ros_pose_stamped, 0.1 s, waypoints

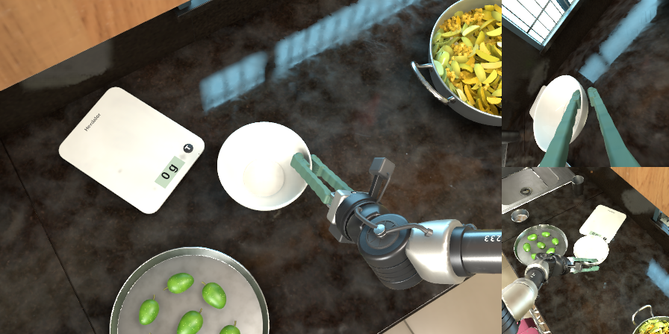R 621 -76 1012, 79 -6 -61, -40 -80 -44, 10. Camera 340 198 1948, 32 -19 -93, -51 -86 0
pose: {position: {x: 0.6214, y: -0.0762, z: 1.0123}, orientation: {x: -0.848, y: 0.294, z: -0.427, w: 0.112}}
gripper: {position: 0.0103}

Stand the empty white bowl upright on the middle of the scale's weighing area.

pose: {position: {x: 0.6829, y: -0.0316, z: 1.0123}, orientation: {x: -0.851, y: 0.281, z: -0.426, w: 0.120}}
gripper: {position: 0.0000}
